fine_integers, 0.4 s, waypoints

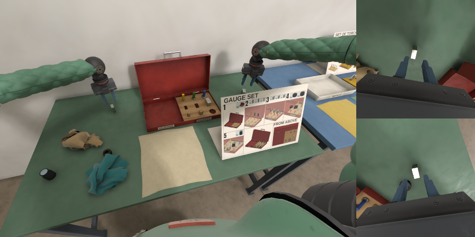R 787 -634 103, 0 0 -100, -42 -91 1, 41. L 847 194 92, 0 -1 -100, 27 -96 1, 35. Base. Head -14 49. Camera 142 -23 664, 63 -16 -76, -25 -97 0
78653,-63383,10266,30651,-6690,-63,4100,84725,19433,9166,31065,4284,-64,3476,0,0,0,-2490,8491

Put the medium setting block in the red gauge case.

78604,-63340,9089,30646,-6735,14,4100,85052,20075,8121,31077,4294,-30,3476,3,-2,-1,-2490,8489
